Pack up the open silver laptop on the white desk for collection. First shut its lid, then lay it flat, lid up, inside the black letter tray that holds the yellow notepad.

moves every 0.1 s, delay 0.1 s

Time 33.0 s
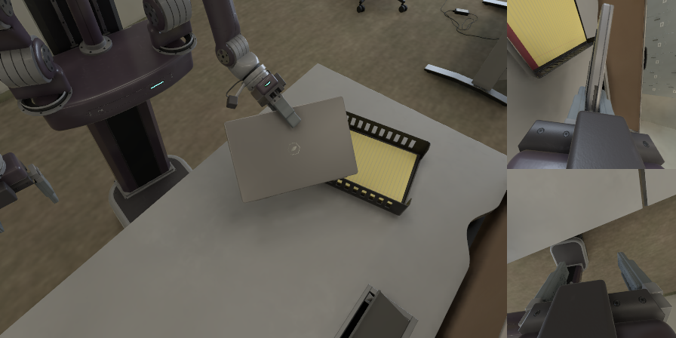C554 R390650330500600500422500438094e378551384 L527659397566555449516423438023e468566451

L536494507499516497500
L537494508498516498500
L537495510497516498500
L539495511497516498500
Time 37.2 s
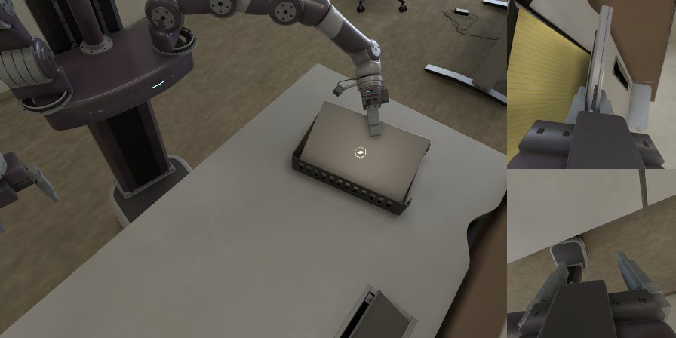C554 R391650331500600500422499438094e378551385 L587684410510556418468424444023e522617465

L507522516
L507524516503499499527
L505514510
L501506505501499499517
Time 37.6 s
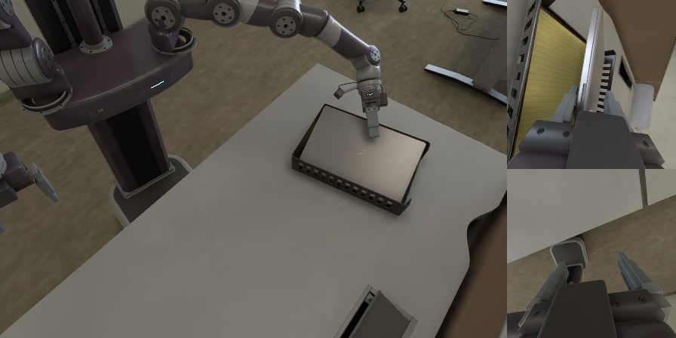C554 R391650331500600500422499438094e378551384 L590692415509556418469423444051e523629468

L499502502
L498503501501500499510
L499505501504500498500
L501508502507500496503
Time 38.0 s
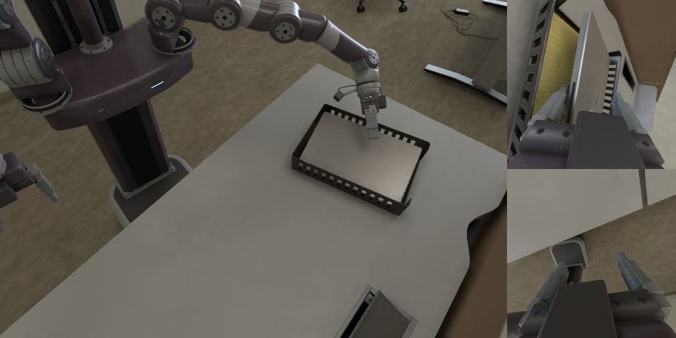C554 R390650331500600500422499438094e378551384 L591696416510557418468424443081e523633469

L501508502510500494500
L499506502511500494500
L499503502512500494500
L500501503512500493506
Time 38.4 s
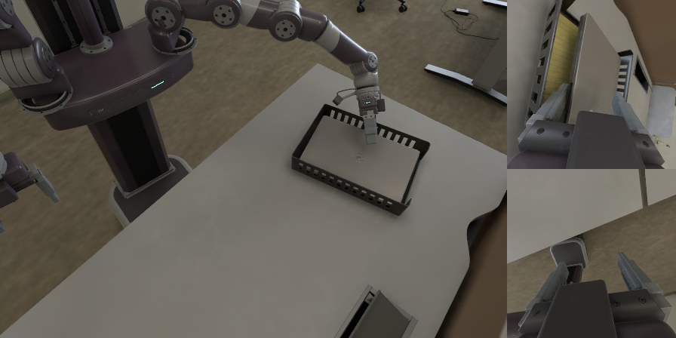C554 R391650331500600500422499438094e378551384 L591700417513565425464432436084e523629466

L500500503511500493500
L500500503511500493503
L500500503511500494500
L499502502511500494500
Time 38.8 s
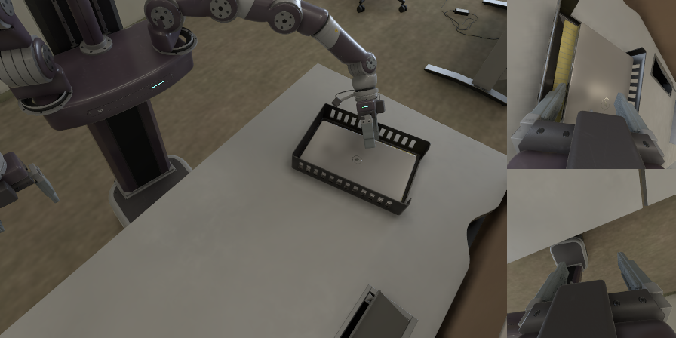C554 R391650331500600500422499438094e378551384 L592702418520574436458447426093e522621463

L499503501509500495500
L499501501506500497500
L499501501503500499500
hold
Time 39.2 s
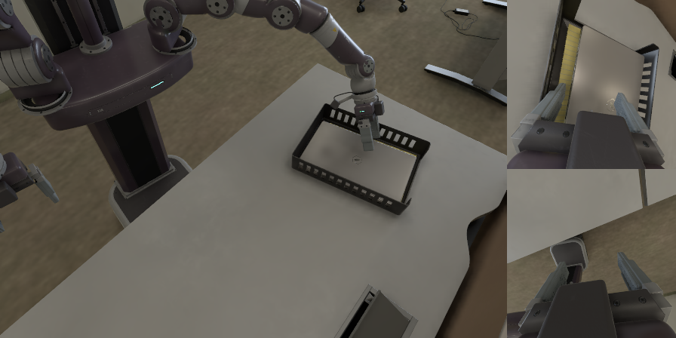C554 R391650331500600500422499438094e378551384 L592703419526581448454463419093e521617460

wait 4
L499499501
hold
hold
L499499500
hold
L499498500
L500493501
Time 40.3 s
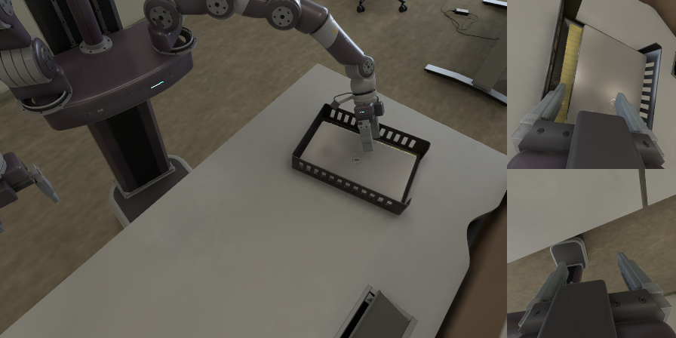C554 R391650331500600500422499438094e378551384 L592704419527581448454463419093e521617460

L501486503499500500500
L502474505
L502464506
L504456509
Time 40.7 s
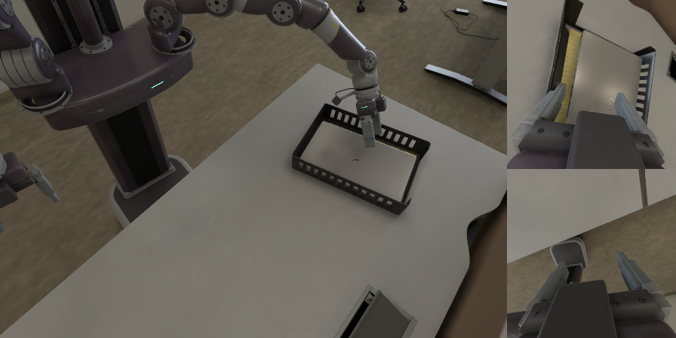C554 R391650331500600500422499438094e378551384 L593700420527581448454463419093e521613461

L506453513
L506456515
L506462514
L504473510
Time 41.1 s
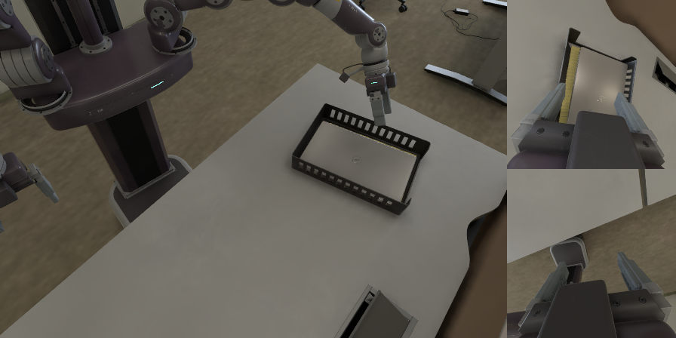C554 R390650331500600500422499438094e378551384 L596680425527581448454463419093e519602464

L503482507
L501490503
hold
hold
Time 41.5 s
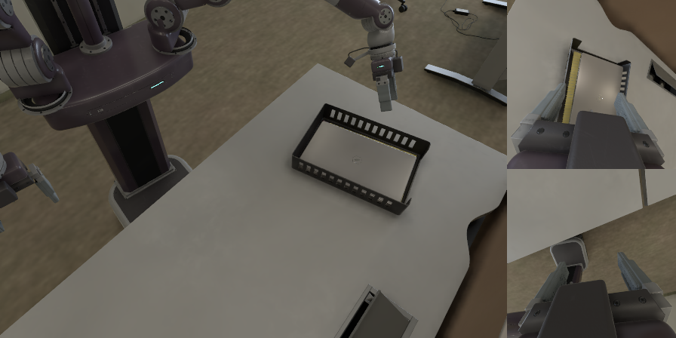C554 R391650331500600500422499438094e378551384 L598672428527581448454463419093e519599466

hold
hold
hold
hold
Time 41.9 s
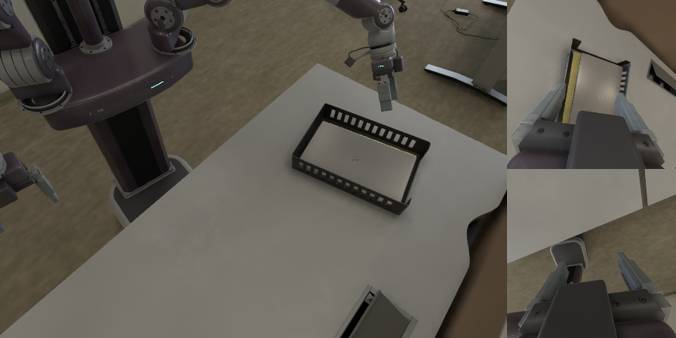C554 R391650331500600500422499438094e378551384 L598672428526581448454463419093e519599466

hold
hold
hold
hold
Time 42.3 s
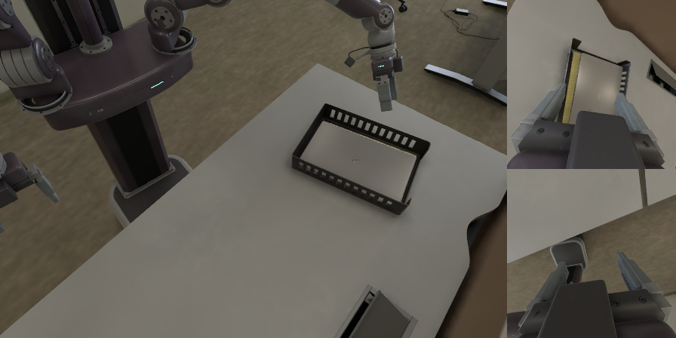C554 R391650331500600500422499438094e378551384 L598672428526581448454463419093e519599466

hold
hold
hold
hold
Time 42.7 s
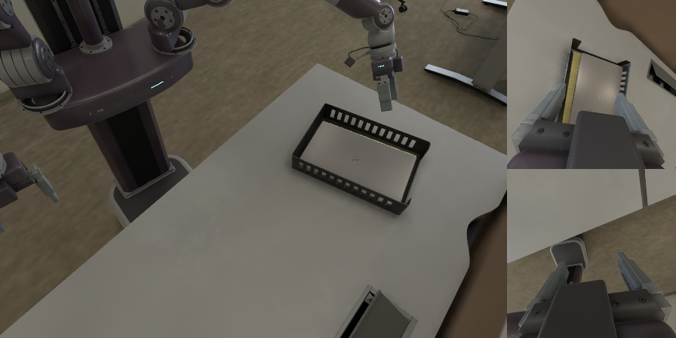C554 R391650331500600500422499438094e378551384 L598672428526581448454463419093e519599466

done
